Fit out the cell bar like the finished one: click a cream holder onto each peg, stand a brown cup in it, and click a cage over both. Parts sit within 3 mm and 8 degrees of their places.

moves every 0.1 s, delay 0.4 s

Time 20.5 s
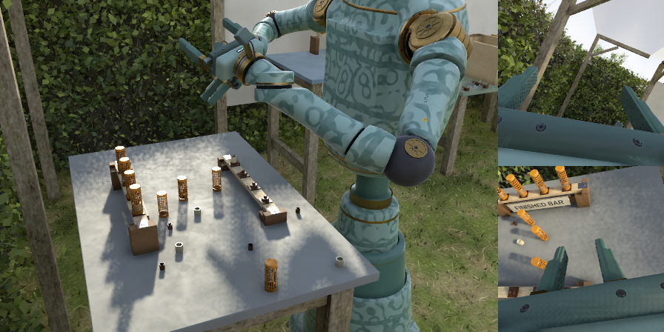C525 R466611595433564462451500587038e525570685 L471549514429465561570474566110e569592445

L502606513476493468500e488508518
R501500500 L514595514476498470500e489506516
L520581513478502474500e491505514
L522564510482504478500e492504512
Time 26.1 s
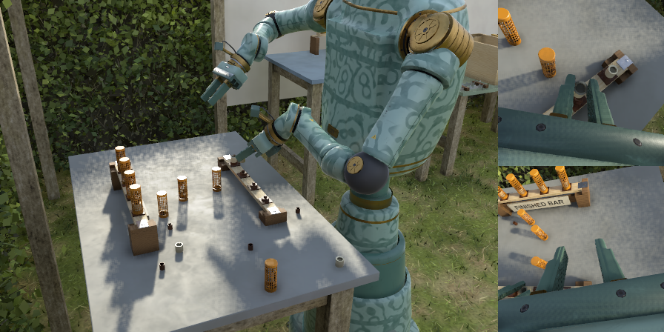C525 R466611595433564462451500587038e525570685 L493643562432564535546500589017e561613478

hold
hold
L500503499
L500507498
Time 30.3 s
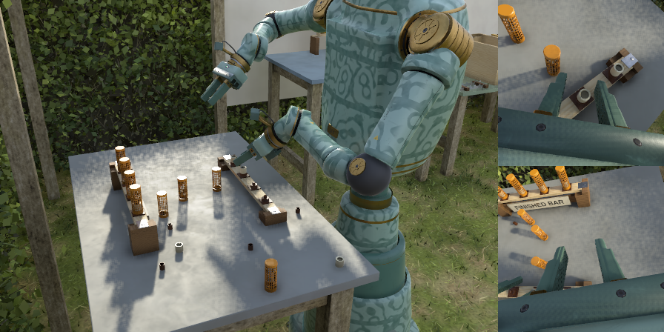C525 R466611595433564462451500587038e525570685 L492643559431564534545500589038e562613475

L477498448500491500500
L477501449500490500500
L477503449500490500500e506492486
L477504449500490500500
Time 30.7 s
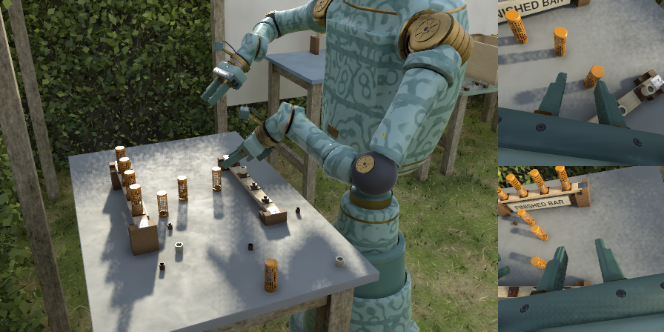C525 R466611595433564462451500587038e525570685 L483637540428564526533500594038e562607465

L478507449500491500500
L478509449500491501500
L479512450500491501500
L480516452499491500500
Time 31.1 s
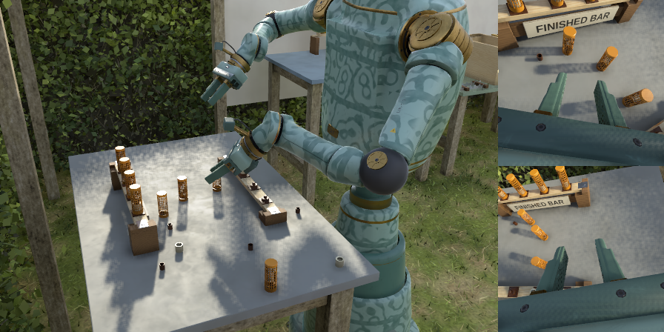C525 R466611595433564462451500587038e525570685 L473638518425564515520500598038e564602457

L481520456500491500500
L485522466500493500500
L490522477500496500500
L495521488500498500500
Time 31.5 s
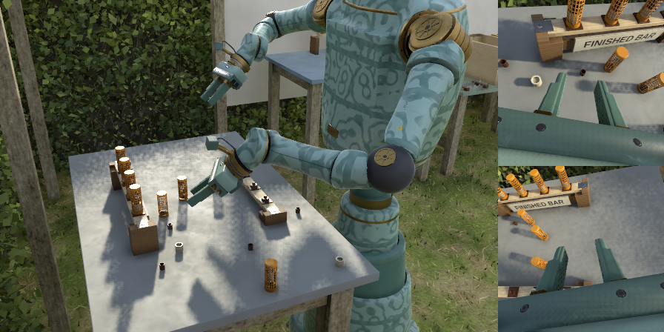C525 R466611595433564462451500587038e525570685 L463642496423564505507500600038e565599453

L498518496
L500512500
hold
hold
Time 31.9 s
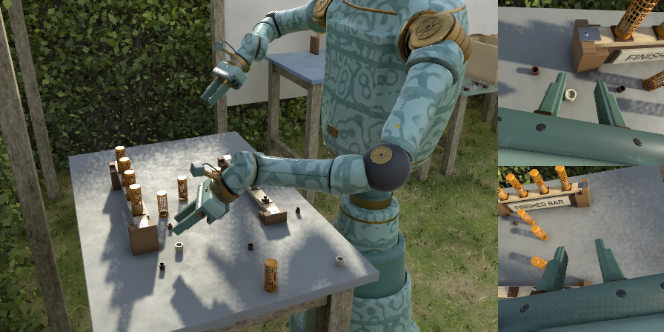C525 R466611595433564462451500587038e525570685 L456651481424564498497500600038e563599455

hold
L501507501
L502514501
L502514501
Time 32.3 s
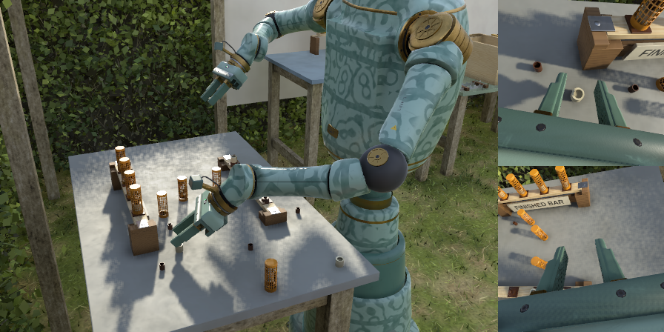C525 R466611595433564462451500587038e525570685 L456656480424564498496500600038e562600456

L501510500
L501506500
hold
hold
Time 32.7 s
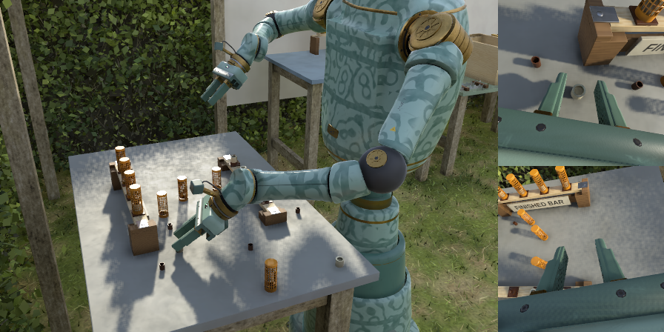C525 R466611595433564462451500587038e525570685 L456660480424564498496500600038e562601458

hold
L500499500500500500462
hold
hold
hold
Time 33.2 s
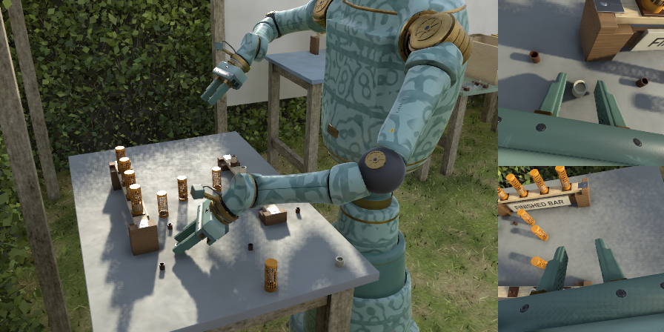C525 R466611595433564462451500587038e525570685 L456662481424564498496500600038e562603459

L501494501
L502483502
L505473507500501500500
L511469516500503500500
L518470525500504500500
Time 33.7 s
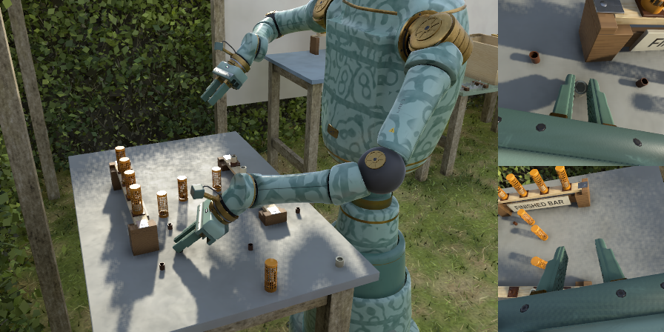C525 R466611595433564462451500587038e525570685 L456662480424564498496500600017e562602459

L524472534500506500500e512501493
L528476540500507500500
L530480543500508500500
L531484545500508500500
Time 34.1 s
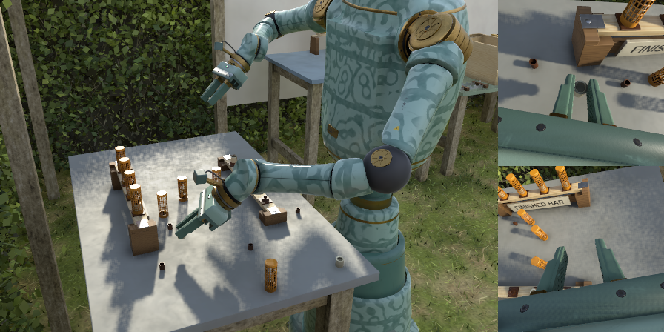C525 R466611595433564462451500587038e525570685 L459652484424564499498500600017e564600455

L531488546500509500500
L531490546500509500500
L532492547500508500500
L533496547500508500500
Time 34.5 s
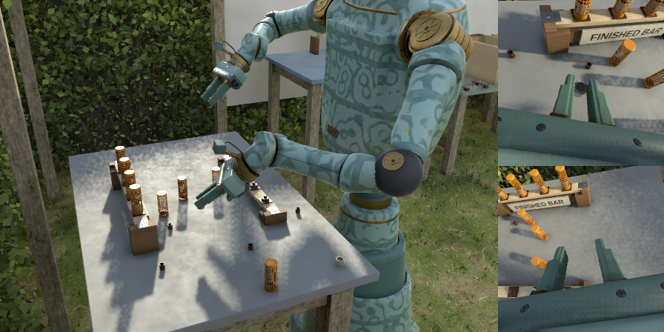C525 R466611595433564462451500587038e525570685 L470642499424564506507500600017e569601452

L533499546500508500500
L531504544500508500500
L528510541500508500500
L523515533501506500500e508515517
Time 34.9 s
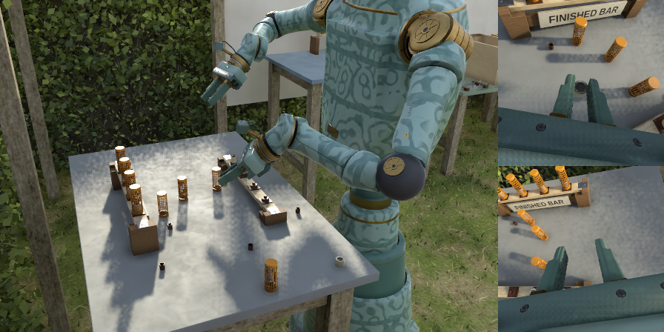C525 R466611595433564462451500587038e525570685 L483637519425564515520500598017e571604455

L516517522501504500500e509512512
L509518512
L503517504
L501513501500501500500
